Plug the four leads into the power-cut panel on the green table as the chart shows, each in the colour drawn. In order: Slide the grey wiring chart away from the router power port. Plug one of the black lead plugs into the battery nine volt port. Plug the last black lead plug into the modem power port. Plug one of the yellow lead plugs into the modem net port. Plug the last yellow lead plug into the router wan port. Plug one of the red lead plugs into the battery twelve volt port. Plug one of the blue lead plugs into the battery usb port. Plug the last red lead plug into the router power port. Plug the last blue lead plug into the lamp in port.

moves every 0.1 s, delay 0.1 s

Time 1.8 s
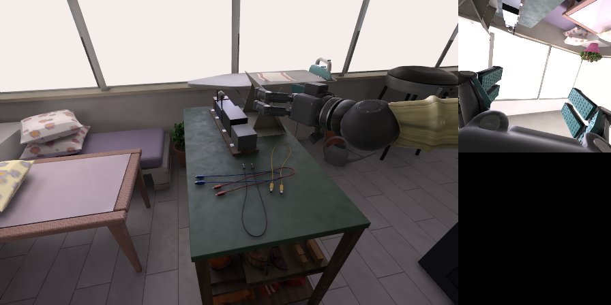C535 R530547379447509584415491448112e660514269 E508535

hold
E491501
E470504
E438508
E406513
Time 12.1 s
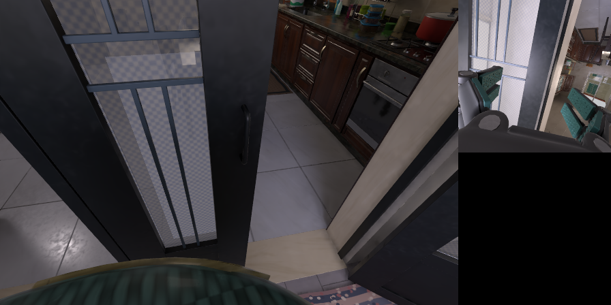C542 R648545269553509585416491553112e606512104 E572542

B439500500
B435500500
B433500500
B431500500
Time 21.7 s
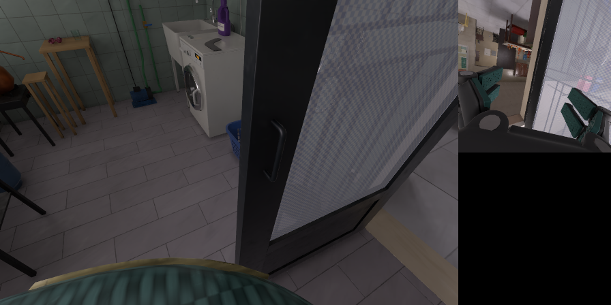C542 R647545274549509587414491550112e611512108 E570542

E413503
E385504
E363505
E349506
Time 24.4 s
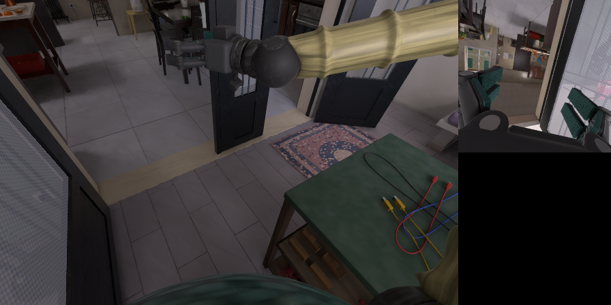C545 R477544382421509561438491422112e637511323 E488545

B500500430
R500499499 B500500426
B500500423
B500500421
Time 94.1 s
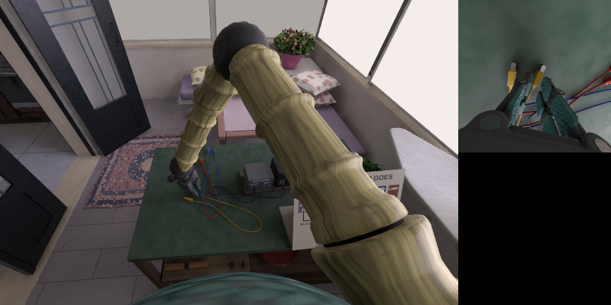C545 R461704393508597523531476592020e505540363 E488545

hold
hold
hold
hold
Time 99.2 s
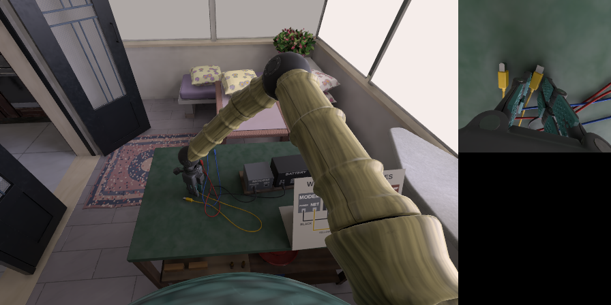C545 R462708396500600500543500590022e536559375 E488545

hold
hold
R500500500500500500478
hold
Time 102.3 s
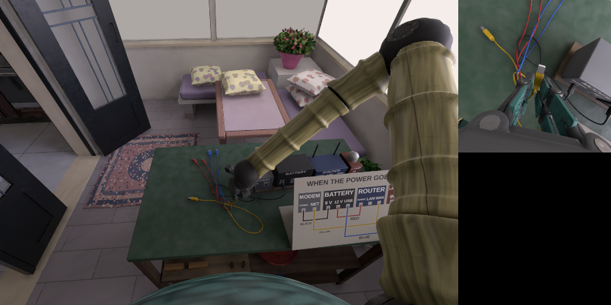C545 R512682373491597523594500534014e594535364 E488545

R526493502480510494500e511490492
R531492507480510494500e538511489
R538491512478510494500e546519487
R542494515480508496500e533513489
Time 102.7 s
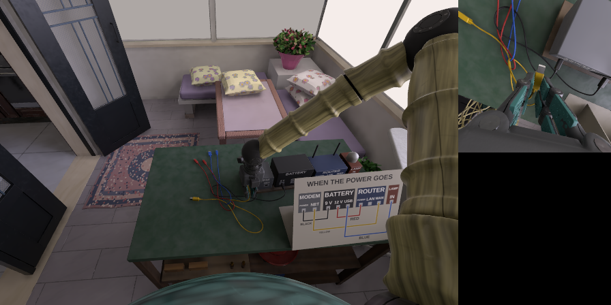C545 R526679375500600494598501520014e607537359 E488545

R543499518484505497500e526509490
R538510516491502498500
R531523510499501499500
R522529504506500500500
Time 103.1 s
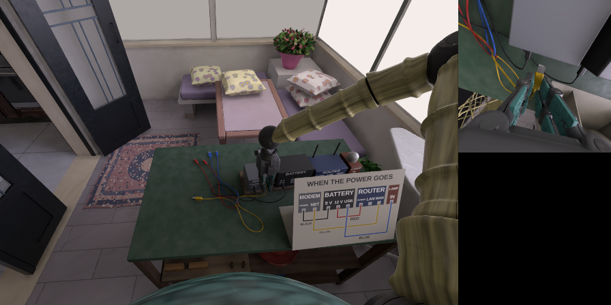C545 R542684382502598479599501514014e617542355 E488545

R511529501511500501500
R504524498513500501500
R501518497511499501500
R500513499508499501500
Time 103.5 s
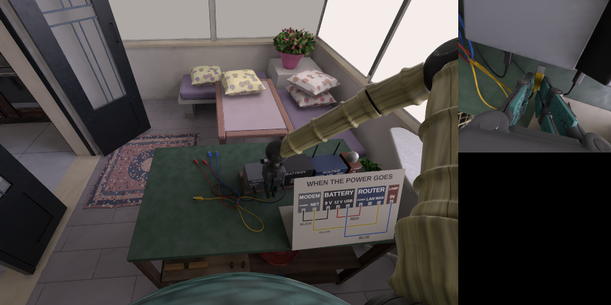C545 R546695381501600495599500515014e617544356 E488545

R500509500505500501500
R500504500
R500501500501500500500
hold
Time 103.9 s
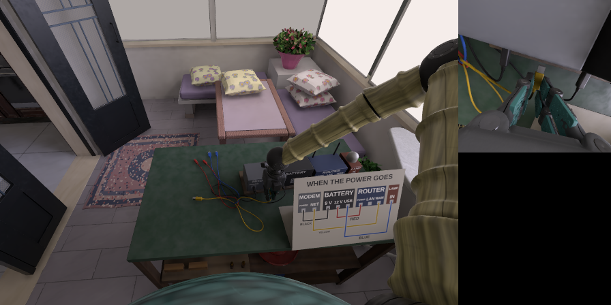C545 R546697381500600500599500515014e616545356 E488545

hold
hold
hold
hold
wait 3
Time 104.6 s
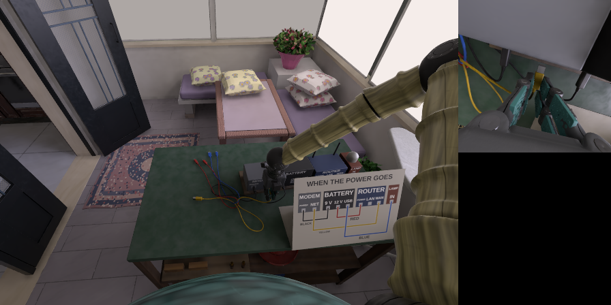C545 R546697382500600500599500515014e616545357 E488545

R500499502
R500499504
R499499504
R499500504
R499500504
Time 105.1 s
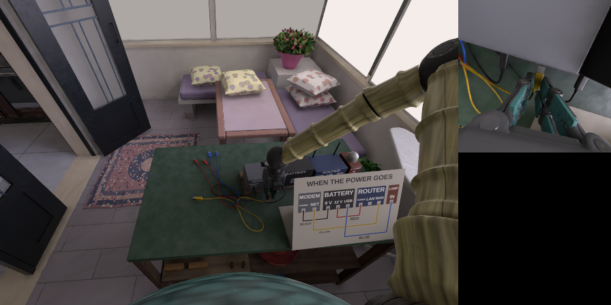C545 R546697383500600500599500515014e616545357 E488545

R499500504
R499499505
R499499505
R499500506
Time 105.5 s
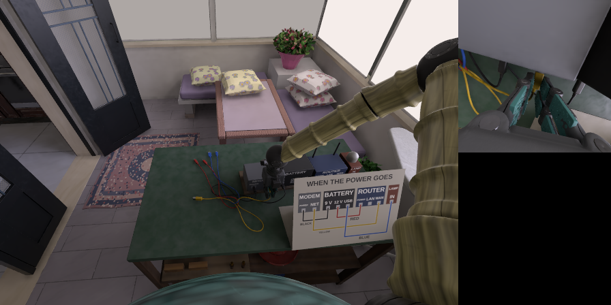C545 R546697385500600500599500515014e615546357 E488545

R499500507
R499500508
R499500508
R498500509
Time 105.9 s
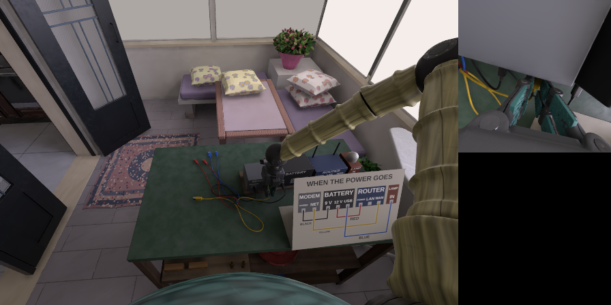C545 R546697387500600499599500515014e615546358 E488545

hold
R500500503
R500500501
R500500499
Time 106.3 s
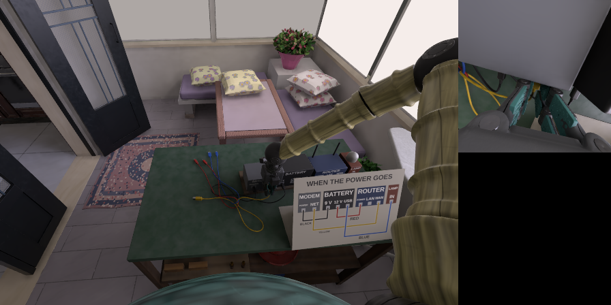C545 R546697388500600500599500515014e615546358 E488545

hold
hold
R500500499500500500514
hold
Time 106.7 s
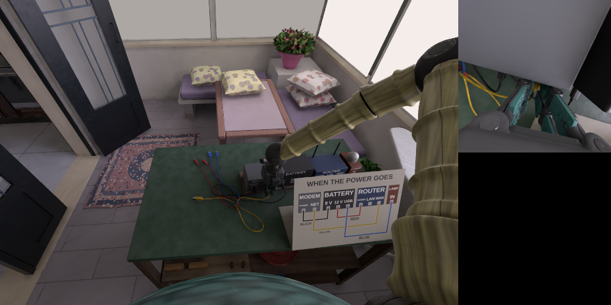C545 R546697387500600500599500515014e615546358 E488545

hold
hold
hold
R499498500
R499496499
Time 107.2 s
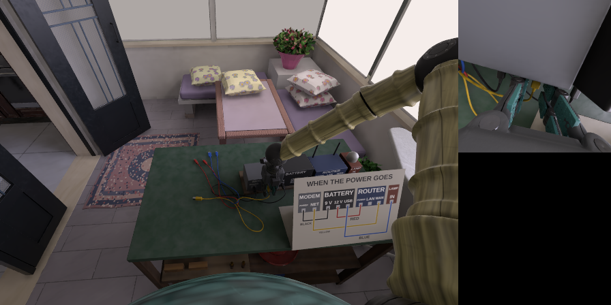C545 R546697387500600500599500515028e615546358 E488545

R499490498497500499500
R499484497495500499500
R497477497493500499500
R496472497492500498500
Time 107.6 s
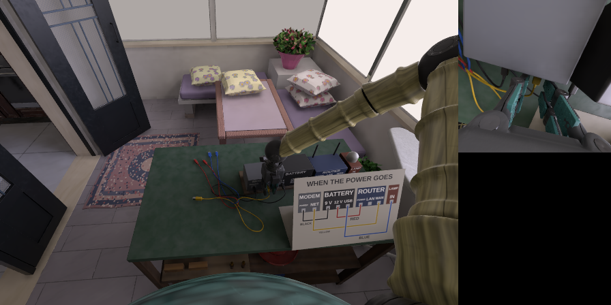C545 R545692386501600495599500515028e616542356 E488545

R492467498492500498500
R484466497493500499500
R470474492
R457486487502497500500
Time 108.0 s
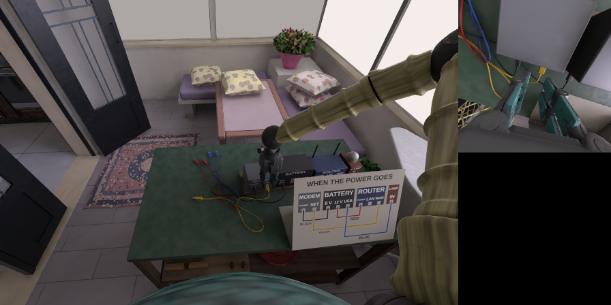C545 R540678385502599485599500515028e614537355 E488545

R454502482510489502500
R457511479516483505500e459484513
R467511483518482505500e458481510
R475508488518483505500e470490507
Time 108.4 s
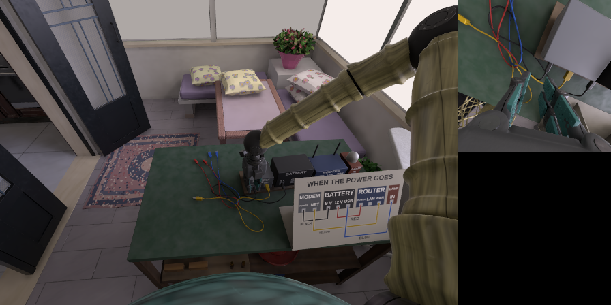C545 R522679377500600502595499532028e596530361 E488545

R476507491517483504500e485505507
R469507493518479503500e487518511
R460507496518475501508e479521515
R454505503513472498500e460509514
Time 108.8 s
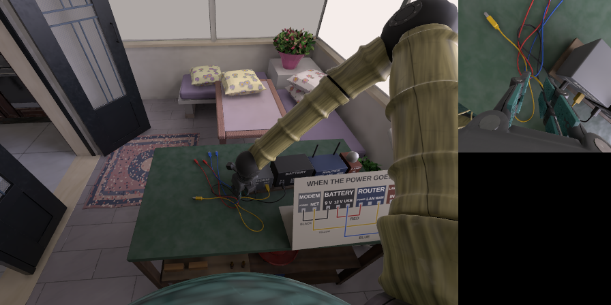C545 R509683374491596527581491558028e587535366 E488545

R455504507507473496500e447492510
R473502504503483497500e450482502
R492500501e461478497
Re467478495
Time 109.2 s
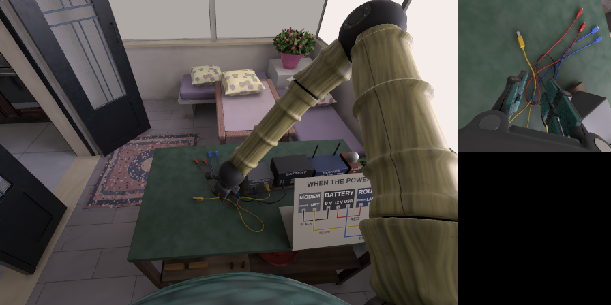C545 R495684376486594533560482578036e570531368 E488545

Re466479494
Re466481493
R499500499e466483492
Re466484492
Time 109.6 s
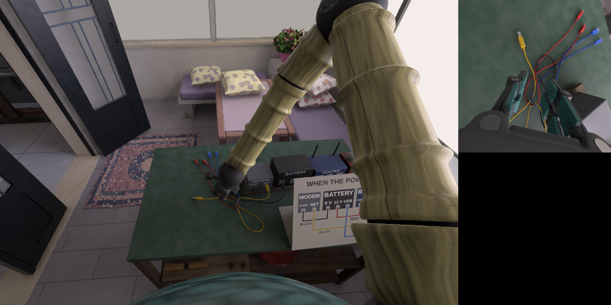C545 R495684377485593533559482578036e551521365 E488545

R501500499e467486492
Re468488491
R500500500499500499500e470490491
R499500499e471491491
